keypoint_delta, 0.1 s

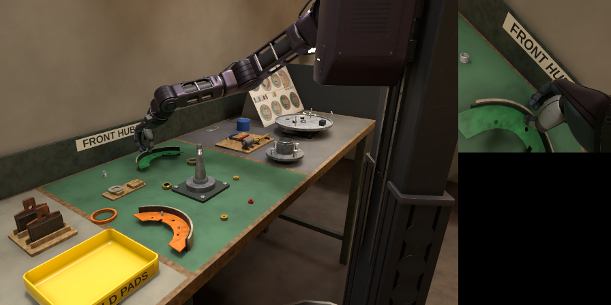R -276 372 998, 0 100 0, -85 0 53, 18, tips 13 24 104, 20 55 106, 5 55 105, -8 34 55, -18 33 50. Base. Camera 412, 0 36 93, 100 0 0

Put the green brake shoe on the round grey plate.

R500510500504499497496499502t500499500i500500500m500500500r500500500l500500500 B500500500
